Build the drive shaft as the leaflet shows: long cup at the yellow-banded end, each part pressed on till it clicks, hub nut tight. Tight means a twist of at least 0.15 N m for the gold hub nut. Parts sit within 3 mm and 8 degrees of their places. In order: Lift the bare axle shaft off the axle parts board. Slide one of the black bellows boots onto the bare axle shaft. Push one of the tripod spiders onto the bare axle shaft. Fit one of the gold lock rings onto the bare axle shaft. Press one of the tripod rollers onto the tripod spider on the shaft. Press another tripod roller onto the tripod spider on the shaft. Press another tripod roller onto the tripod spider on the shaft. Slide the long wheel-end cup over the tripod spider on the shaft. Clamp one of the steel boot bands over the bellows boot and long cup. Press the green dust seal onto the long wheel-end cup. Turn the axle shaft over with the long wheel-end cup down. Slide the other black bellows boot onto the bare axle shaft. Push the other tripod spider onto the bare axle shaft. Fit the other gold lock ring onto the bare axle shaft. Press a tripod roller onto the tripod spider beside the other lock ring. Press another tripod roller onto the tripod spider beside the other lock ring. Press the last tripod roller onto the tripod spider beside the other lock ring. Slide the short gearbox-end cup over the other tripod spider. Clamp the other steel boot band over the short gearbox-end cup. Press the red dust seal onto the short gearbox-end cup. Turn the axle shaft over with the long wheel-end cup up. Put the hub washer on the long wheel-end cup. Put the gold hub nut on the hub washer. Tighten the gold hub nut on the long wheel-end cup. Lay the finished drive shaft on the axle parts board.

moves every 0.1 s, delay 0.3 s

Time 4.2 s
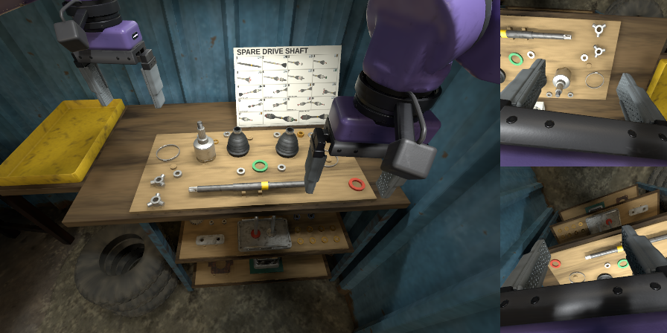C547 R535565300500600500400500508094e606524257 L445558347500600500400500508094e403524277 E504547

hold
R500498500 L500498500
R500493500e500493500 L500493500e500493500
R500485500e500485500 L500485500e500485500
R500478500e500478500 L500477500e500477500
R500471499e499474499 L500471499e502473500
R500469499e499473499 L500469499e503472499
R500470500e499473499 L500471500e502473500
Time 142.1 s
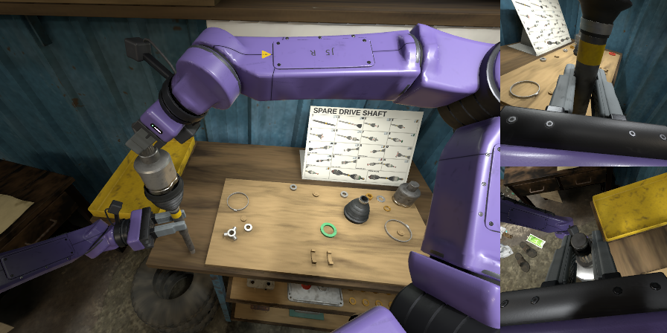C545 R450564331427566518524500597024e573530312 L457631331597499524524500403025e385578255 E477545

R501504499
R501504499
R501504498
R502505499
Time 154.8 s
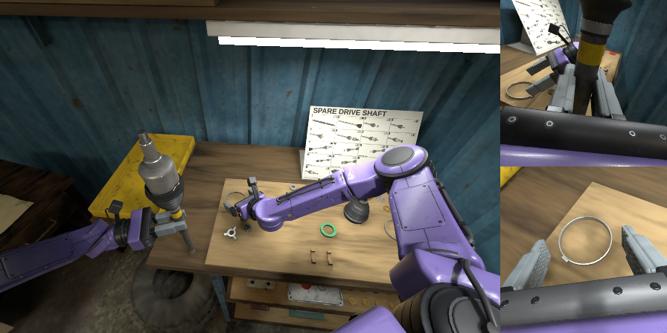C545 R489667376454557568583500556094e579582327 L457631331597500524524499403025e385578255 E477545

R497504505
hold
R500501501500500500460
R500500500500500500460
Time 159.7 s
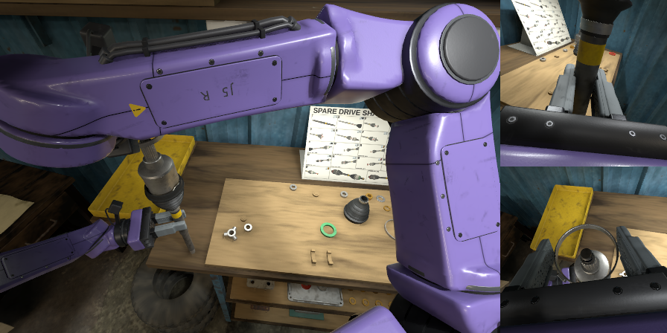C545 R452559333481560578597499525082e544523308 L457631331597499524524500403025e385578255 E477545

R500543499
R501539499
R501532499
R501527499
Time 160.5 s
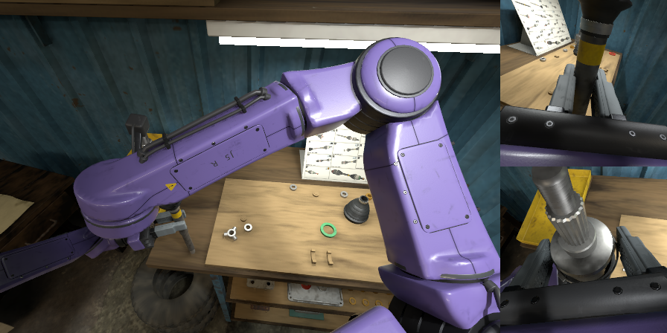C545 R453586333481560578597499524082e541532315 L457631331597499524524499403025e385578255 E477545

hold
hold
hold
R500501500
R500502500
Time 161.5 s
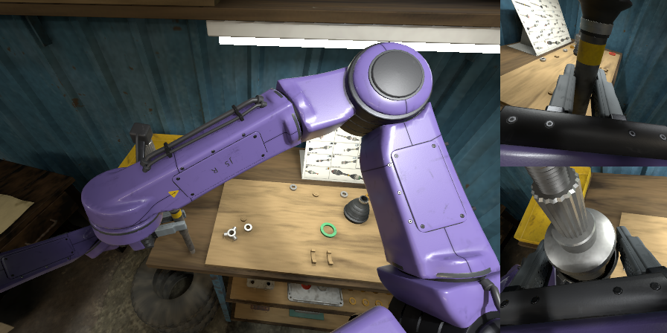C545 R453589333481560578597499525082e540533316 L457631331597499524524500403025e385578255 E477545

R500506500
R501507500
R501508499
R501510500
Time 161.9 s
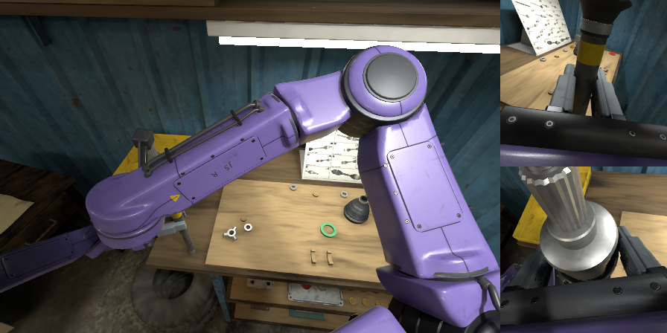C545 R453592333481560578597499524082e539534316 L457631331597499524524500403025e385578255 E477545

R500512501
R500513502
hold
R500501501499500499500 L499501501500500500500
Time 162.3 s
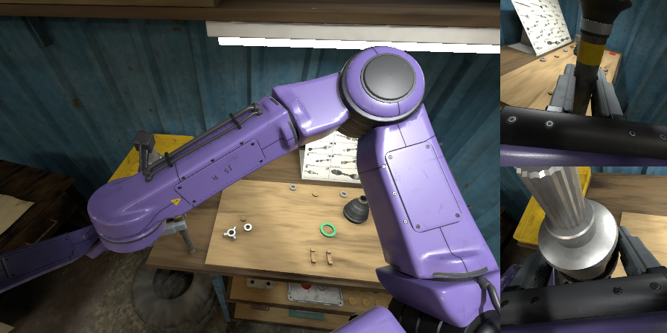C545 R452592333481558579597499524082e538534317 L457631331597500524524500403025e384578256 E477545

hold
hold
hold
hold
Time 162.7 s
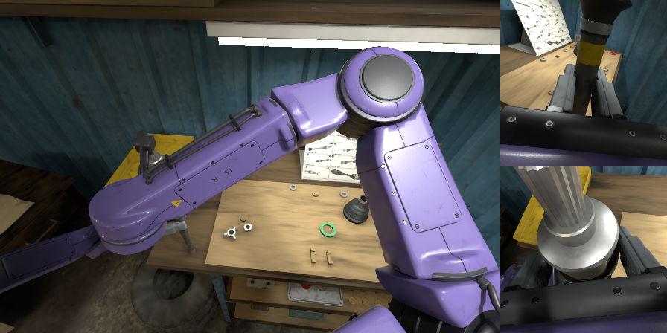C545 R453593333481558579597499524081e538535317 L457631331597500524524500403025e384578256 E477545

hold
R500501501499500499510
R500501501498500499509
hold
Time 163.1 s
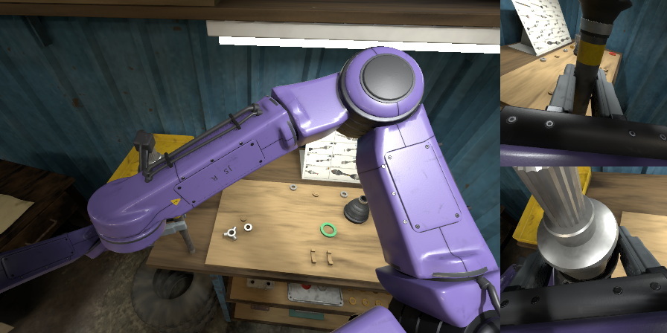C545 R453592333481559579597499524081e538535316 L457631331597499524524500403025e385578256 E477545

hold
hold
R500498500
R500497500500500500460
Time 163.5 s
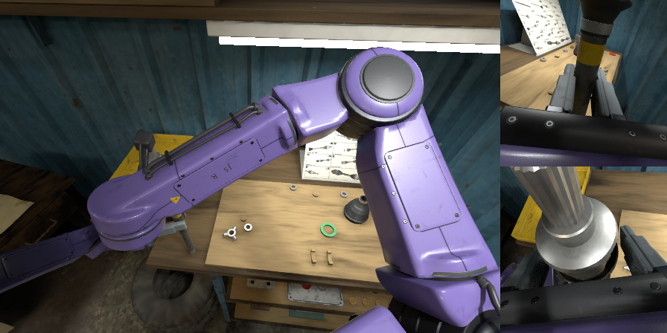C545 R453593333482560578597498524090e539535316 L457631331597499524524500403025e385578255 E477545

R500498501500500500460
R500499500500500500490 L499501501
R500500500500500500490
R500500500500500500490
hold
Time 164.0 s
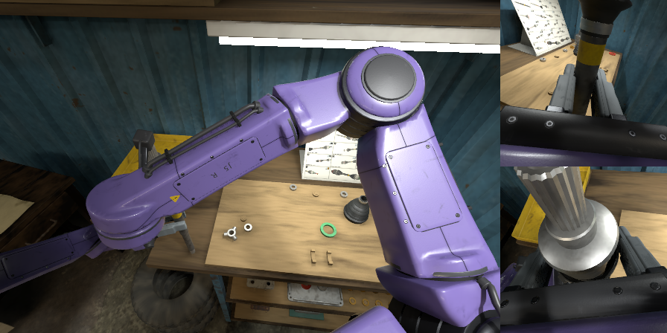C545 R453592333482560578597498524081e539535316 L457631331597499524524500403025e385578256 E477545

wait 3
R500502501501500500500
R500504501
R500506500
R500507500
R500509500
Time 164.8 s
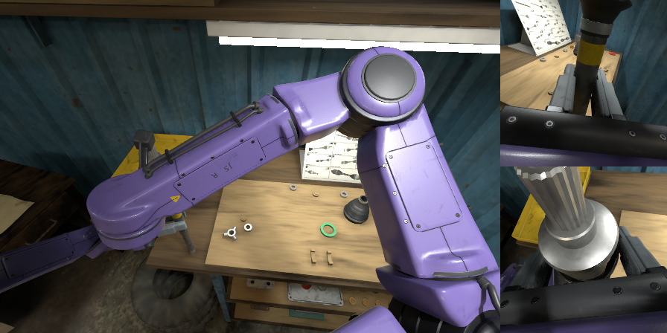C545 R453592333481560578597498524081e539535316 L457631331597499524524500403025e385578256 E477545

R500511501
R500513502
R499501502499500500500
R499501502498500499500
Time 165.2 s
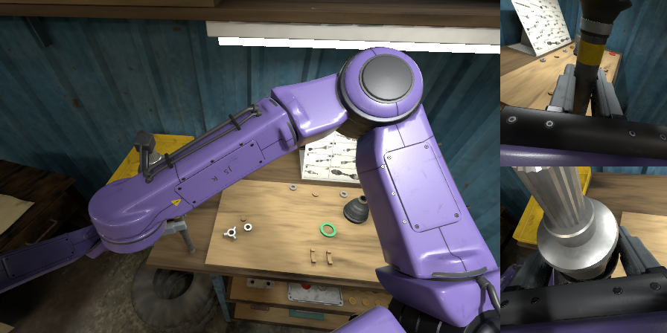C545 R452593333481558579597499524081e538535317 L457631331597499524524500403025e384579256 E477545

R499501503
L499501502500500500500
hold
hold
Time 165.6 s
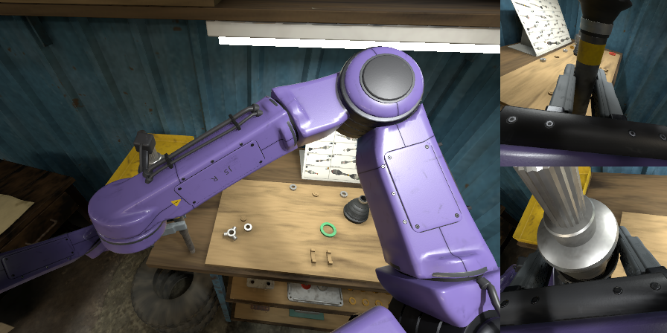C545 R452592333481559579597499524081e538535316 L457631331597499524524500403025e385578256 E477545

R501501500500500499510
R500502501499500499508
R500501501
R500498500
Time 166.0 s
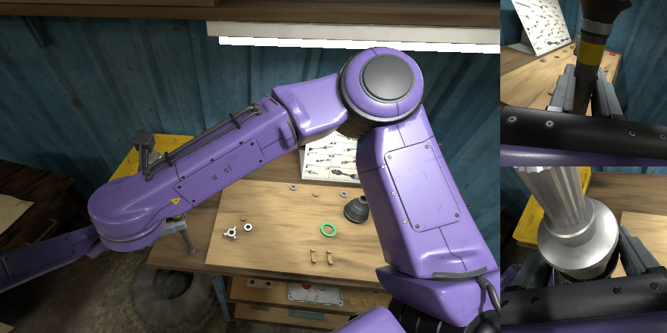C545 R452592333481559579597499524081e538535317 L457631331597499524524500403025e385579256 E477545

R500495499
R500494499 L500501500
R500493500
R500493500
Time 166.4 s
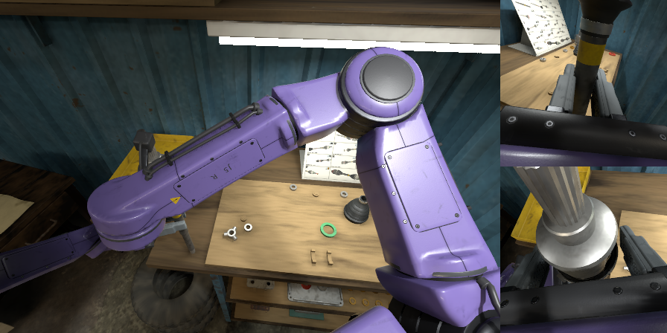C545 R453592333482560578597498524089e539535316 L457631331597499524524499403025e385578256 E477545

R500493500
R500495500
hold
hold
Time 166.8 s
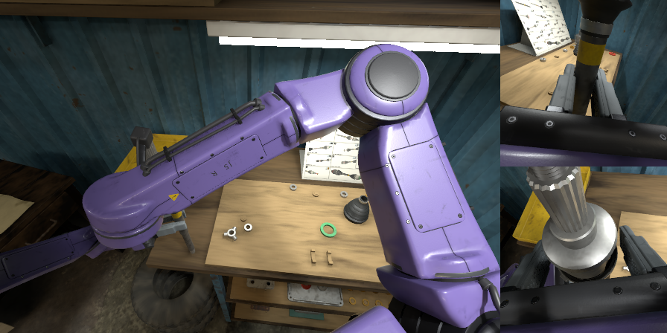C545 R453590333482560578597498524089e539534316 L457631331597499524524500403025e385578256 E477545

R500500500500500500491
hold
hold
R500502501
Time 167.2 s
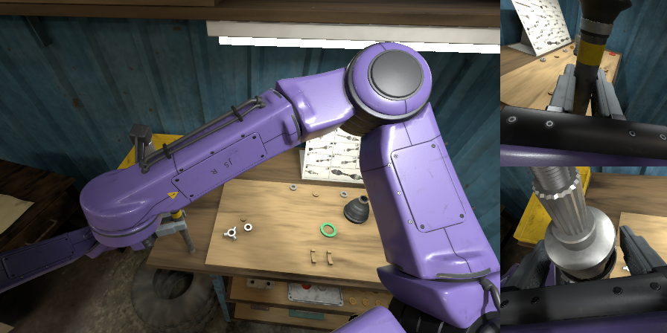C545 R453589333482560578597498524089e539533316 L457631331597499524524500403025e385578256 E477545

R500504501
R500506501
R500507500
R500508500
R500510500
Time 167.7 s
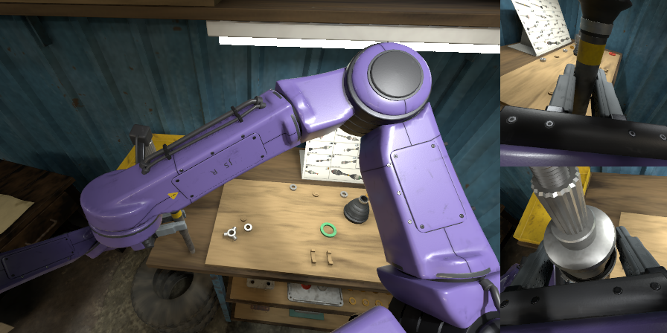C545 R453589333482560578597498524080e539533316 L457631331597499524524500403025e385578256 E477545

R501512501
R501513502
R500514502
hold
